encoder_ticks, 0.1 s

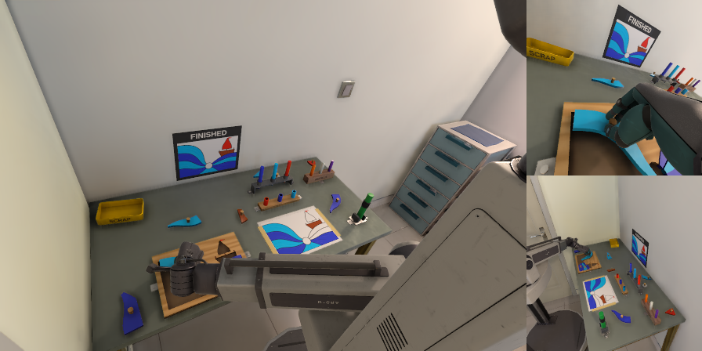R joints -74 75 75 -52 -67 114, 356 543 45, 24 24 -94, 94 -31 16, 6, tips 15 36 122, 24 56 121, 6 57 123, -9 29 70, -17 31 62. Torso joints 640. Base. Camera -164 465 851, 75 -22 -62, -18 -97 14
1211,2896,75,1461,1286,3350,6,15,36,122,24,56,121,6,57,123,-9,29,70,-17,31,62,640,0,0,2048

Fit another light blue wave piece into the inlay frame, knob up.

1212,2894,76,1460,1287,3351,0,15,41,121,24,55,121,6,53,122,-9,29,68,-16,31,63,640,0,0,2048
